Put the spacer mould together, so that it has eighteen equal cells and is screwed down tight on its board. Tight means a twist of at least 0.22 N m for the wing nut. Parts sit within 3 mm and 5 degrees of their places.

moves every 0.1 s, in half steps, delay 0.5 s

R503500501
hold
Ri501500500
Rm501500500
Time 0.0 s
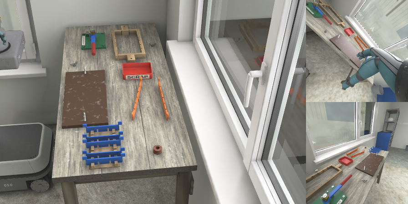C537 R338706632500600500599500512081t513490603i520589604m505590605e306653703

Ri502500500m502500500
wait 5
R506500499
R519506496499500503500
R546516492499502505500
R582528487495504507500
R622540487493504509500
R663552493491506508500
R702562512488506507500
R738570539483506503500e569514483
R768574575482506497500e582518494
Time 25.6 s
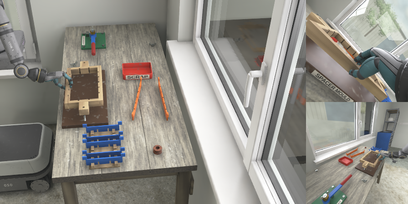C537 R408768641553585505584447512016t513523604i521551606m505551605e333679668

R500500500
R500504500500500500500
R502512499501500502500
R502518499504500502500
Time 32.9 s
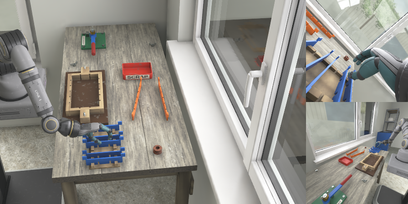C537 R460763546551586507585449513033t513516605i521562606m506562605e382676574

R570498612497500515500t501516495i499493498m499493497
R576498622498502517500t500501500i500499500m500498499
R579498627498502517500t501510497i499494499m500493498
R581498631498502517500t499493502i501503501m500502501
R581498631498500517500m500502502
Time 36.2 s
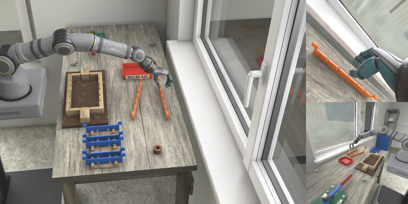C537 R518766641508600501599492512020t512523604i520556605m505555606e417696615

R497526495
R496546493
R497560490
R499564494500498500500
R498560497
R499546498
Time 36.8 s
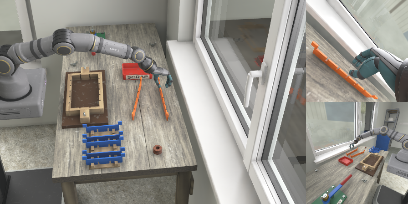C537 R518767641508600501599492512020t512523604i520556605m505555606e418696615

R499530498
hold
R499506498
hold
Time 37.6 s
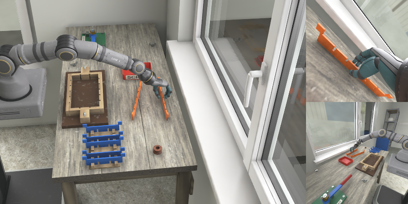C537 R518780640508600501599492513020t512523604i520556605m505555606e419703616

Ri500496500m500495500
Rt500503500i500496500m500496500
Rt500503500i500496500m500496500
Rt500503500i500495500m500495500
Rt500503500i500495500m500496500
Rt500503500i500495500m500495500
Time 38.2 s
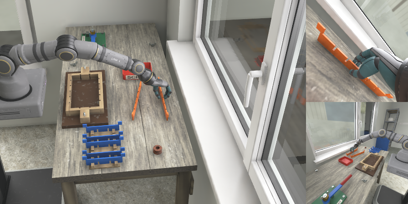C537 R518781640508600501599492513014t512526604i520553605m505552605e419703615

Rt500504500i499495500m500496500
Rt500502499i499499499m500499499
R500500500t501507497i499498498m500497497
Rt501512495i499496497m499495496
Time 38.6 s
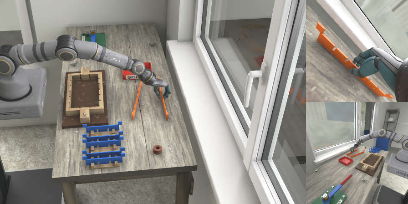C537 R518781640508600501599492513006t513529604i521548605m505546605e419703615

Rt501512496
Ri499495498
hold
hold
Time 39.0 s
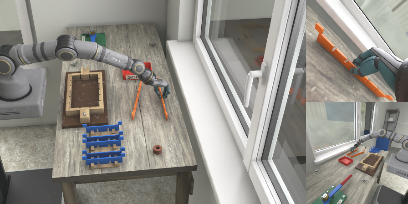C537 R518781640508600501599492513003t513530604i520545605m505545605e419703615

R499490498
R499478498
R499458498
R500442500
R500426500
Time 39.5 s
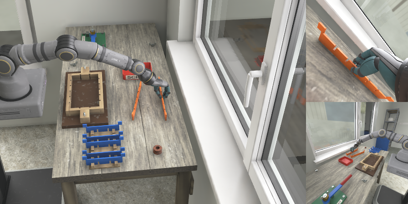C537 R518781640508600501599492513001t513532604i520545605m505544604e420703616

R500420500
R499416498
R500420500
R499436498
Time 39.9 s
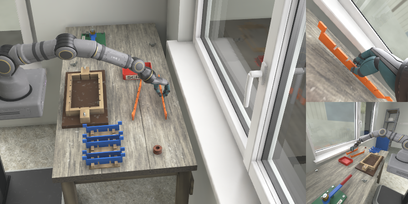C537 R518776640508600501599492513001t513532604i520545605m505544604e419700615

R499452498
R499472498
hold
hold
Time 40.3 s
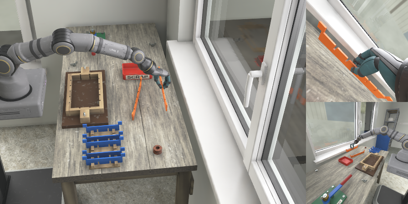C537 R518763640508600501599492513001t513532604i520545605m505545604e417694614

hold
hold
B498497500
B491488500
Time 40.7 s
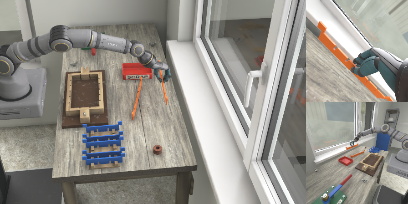C537 R518757640508600501599492513001t513532604i520545605m505545604e415691613

B482476500
B474464499
B468457499
B466454499
B468456499
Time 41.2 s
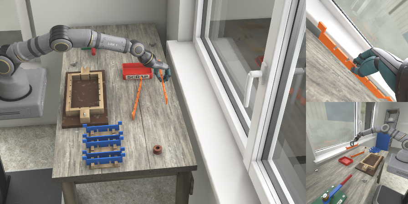C537 R517757640508600501599492513001t513532604i520545605m505545604e414691611

B473462499
B479472499
B488485500
hold
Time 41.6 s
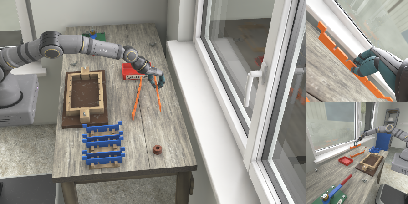C537 R508757621508600501599492513001t513532604i520545605m505545604e404691592

hold
hold
hold
hold
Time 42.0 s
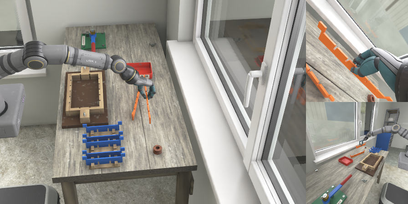C537 R499757605508600501599492512001t513532604i520545605m505545604e397691579

R486498508501500497500t500511496
R471498517500500496500
R438498533499498491500
R413498545500498488500
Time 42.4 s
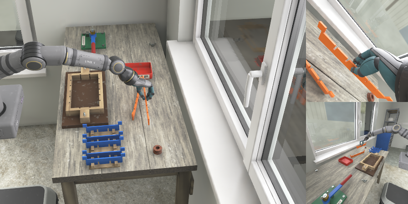C537 R499757605508600501599492513001t513532604i520545605m505545604e397691579

R393500555502498487500
R383500558502498487500
R379500558501500490500
R377498559502500492500
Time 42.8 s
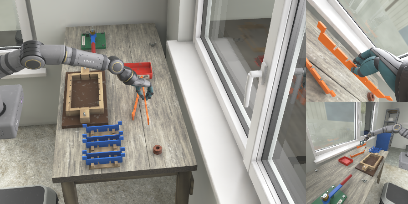C537 R497757607510600501599490513001t512532604i520545605m505545605e394686580

R375494560
R375490563
R373492564498500501500
R372496567498500504500
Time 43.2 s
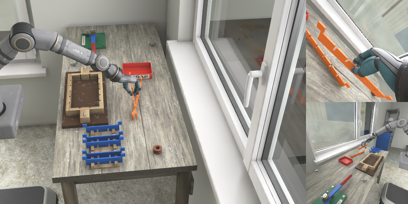C537 R481758616517599501597483515001t512532604i520545605m505545605e381672596

R370500568496500509500
R371500569496500514500
R373502568494498517500
R378504565495498519500
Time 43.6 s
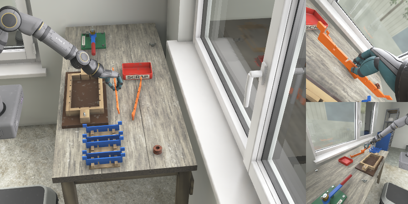C537 R461757626520598503597480514000t512532604i520545604m505545605e363667614

R394514556495498519500
R416526543497500515500
R446534526497500511500
R471536514
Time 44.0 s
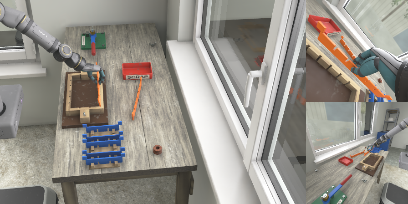C537 R440757637516599501598484515000t512532604i520545604m505545605e347664618

R489528504
hold
hold
hold
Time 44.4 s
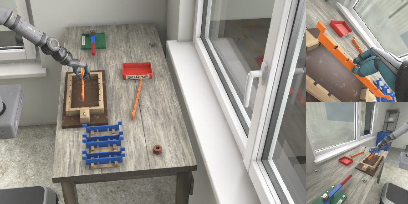C537 R423759645507600499599494516001t512532604i520545604m505545605e339663618

hold
R502504499
R502510499
R503520498500502500500
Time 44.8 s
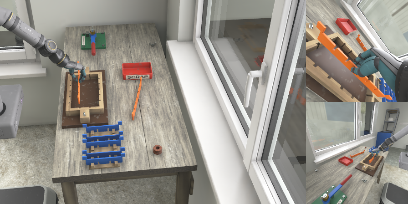C537 R421764647505600498599495516001t512532604i520545604m505545605e339665620

R503526498500504500500
R503528498
R502526499
R502522499
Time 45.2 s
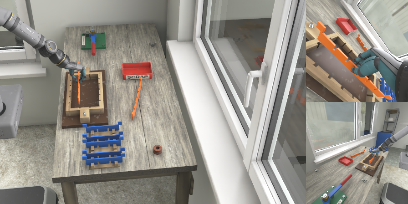C537 R421764647505600498599496516001t512532604i520545604m505545605e339665620

R501516497
hold
R501504497
hold
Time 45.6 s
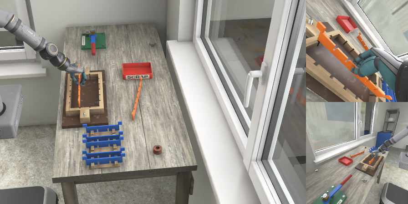C537 R421769647505600498599495514001t512532604i520545604m505545605e340668624

hold
hold
R502506499497500499500
R502514499496500500500
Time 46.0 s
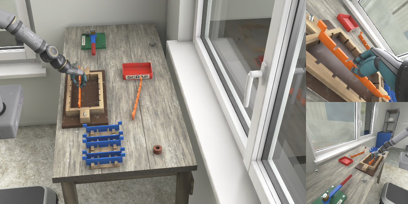C537 R421771647505600498599495514001t512532604i520545604m505545605e340669626

R502524499493500500500
R502530499
R500526500496500500500
R500520500
hold
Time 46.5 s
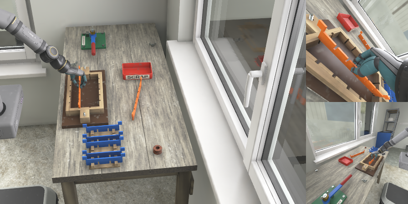C537 R421771647505600498599495514001t512532604i520545604m505545605e340670627

hold
R501502497
hold
hold
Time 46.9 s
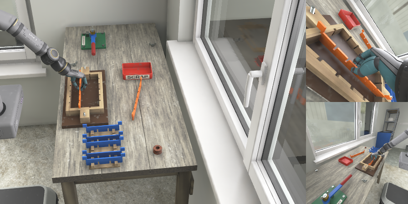C537 R421776647505600495599496514001t512532604i520545604m505545605e340674630

Rt500506499i499498500m500497499
Rt499500500i500499500m500499500
Rt500499500i500501500m500501500
Rt500498500i500502500m500502500
Rt500498500i500503500m500503500
Rt500498500i500503500m500503500
Ri500504500m500504500
Rm500504500
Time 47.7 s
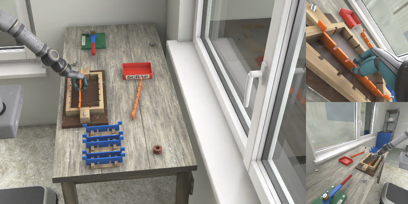C537 R421776647505600494599496514002t512531604i520545605m505545605e341674630

Rt501498500i500503500
hold
hold
Rm501501500
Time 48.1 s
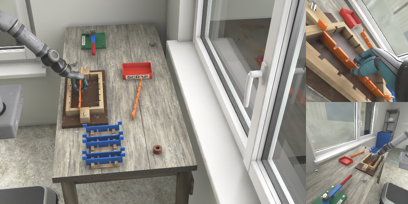C537 R421777647505600494599496514008t512528604i520549605m505549605e341674631

hold
hold
R502488499
R502476499
R503454498
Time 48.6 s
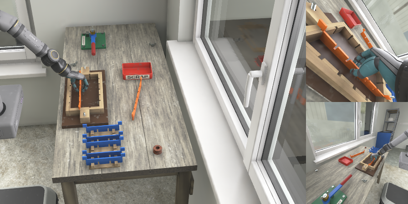C537 R421777647505600494599496514013t512526604i520552605m505553605e341674630

R508438498
R529436495502504499500
R553444492502506499500t500497500i500504500m500503500
R590462488503510498500
R618478485503512498500
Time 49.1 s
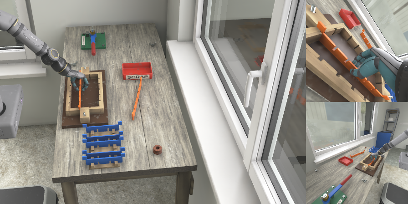C537 R421774647505600494599496514013t512526604i520552605m506553605e340672628

R641490484503514498500
R650496483505514497500
R653498481505516497500
R653500481505516497500
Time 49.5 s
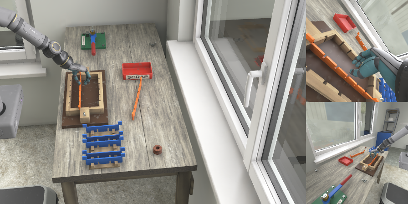C537 R428765646505600495599495511018t512524604i520555605m506555605e344667623

R653500481505516497500e612564477
R651500482504514495500e609574472
R644502482504514495500e601584472
R631506483504512495500
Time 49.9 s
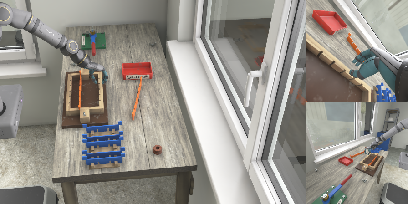C537 R451763644506600496600494503020t512524604i520556605m506556605e361672622

R599510487505510497500
R567512492
R535510496
R517504497501502497500
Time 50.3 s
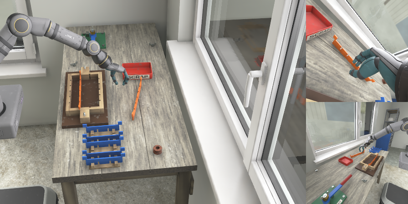C537 R475763642507600497600493495020t512524604i520556605m506556605e379683618

hold
hold
hold
R499512498
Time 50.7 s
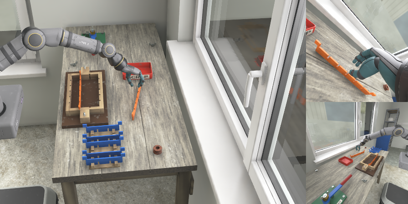C537 R488765640508600499599492490020t512524604i520556605m506556605e388694615

R499526498
R501548497
R502562499
R502566499
R500560500502502499500
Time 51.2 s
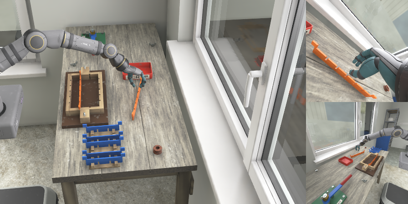C537 R489765640509600499599491490020t512524604i520556605m506556605e388695616

R499546498
R499530498
R501516497500500500500
hold
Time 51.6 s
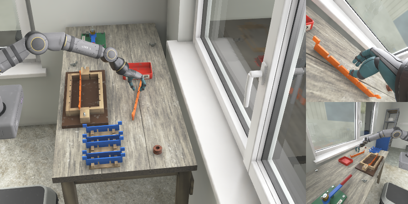C537 R489773640509600499599491490020t512524604i520556605m506556605e390700617

hold
hold
hold
Rt500504500i500496500m500495500
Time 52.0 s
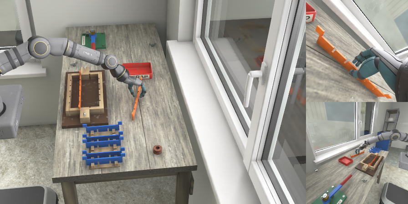C537 R489780640509600499599491489020t512524604i520556605m506556605e390704617

hold
Ri500496500m500495500
Rt500503500i500496500m500495500
Ri500496500m500495500
Rt500503500i500496500m500495500
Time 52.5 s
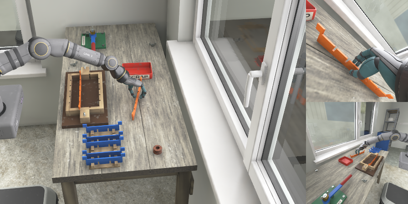C537 R489781640509600499599491489018t512524604i520555605m506555605e391704617

Ri500496500m500495500
Rt500503500i500496500m500495500
Rt500498500i500495500m499500499
Ri500495500m499501499
